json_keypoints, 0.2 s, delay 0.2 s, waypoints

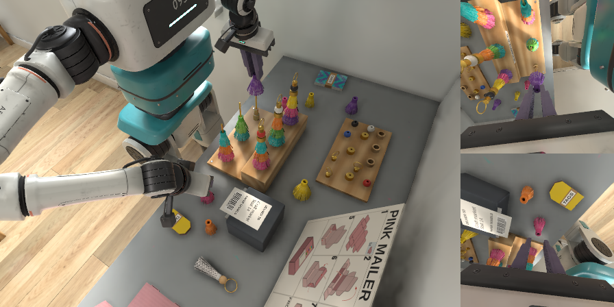R 281 -200 97, -13 48 -87, -97 -26 0, 33. L 256 137 209, 0 26 -97, -100 0 0, 16. Base. Camera 610 -468 773, -37 46 -81, 84 54 -8
{"right": {"points": [295.7, -258.5, 201.1, 306.0, -193.7, 97.3, 255.1, -207.3, 97.1]}, "left": {"points": [255.5, 106.1, 325.2, 237.8, 136.9, 209.2, 273.8, 136.9, 209.3]}, "base": [0.0, 0.0, 0.000]}

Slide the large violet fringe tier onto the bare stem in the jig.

{"right": {"points": [295.7, -258.5, 195.1, 304.1, -194.2, 91.3, 257.1, -206.8, 91.1]}, "left": {"points": [255.3, 106.2, 323.2, 238.4, 137.0, 207.2, 273.2, 136.9, 207.3]}}
